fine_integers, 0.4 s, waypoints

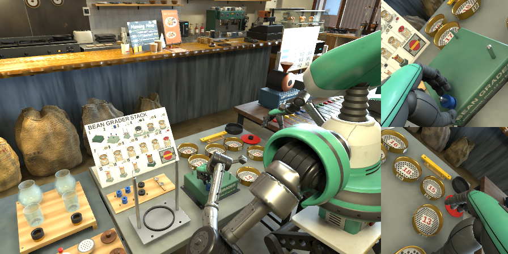R 464 -248 218, 0 0 -100, 100 0 0, 96, tips 15 -12 123, 21 106 124, 4 106 125, -13 107 122, -28 104 102. L 423 176 93, 1 2 -100, -96 26 -1, 33, tips 16 -23 124, 24 -70 125, 6 -71 125, -10 -41 60, -22 -41 54. Base. Camera -212 717 790, 73 -51 -45, -56 -83 1
46427,-24794,21832,-22212,-22211,4,9600,1492,-1202,12307,2112,10563,12425,394,10631,12533,-1255,10666,12163,-2816,10434,10224,42273,17600,9328,-18943,24804,53,3267,1550,-2297,12434,2410,-7022,12541,573,-7106,12515,-1025,-4080,6048,-2232,-4088,5371,0,0,0

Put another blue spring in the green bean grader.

46433,-24800,21829,-22214,-22209,-5,9600,1492,-1200,12307,2112,10562,12425,393,10631,12533,-1256,10666,12164,-2816,10434,10224,42188,17584,9795,-18944,24804,52,3362,1563,-2233,12433,2409,-7074,12540,571,-7112,12514,-1026,-3998,6623,-2127,-3875,5698,-2,-6,-3
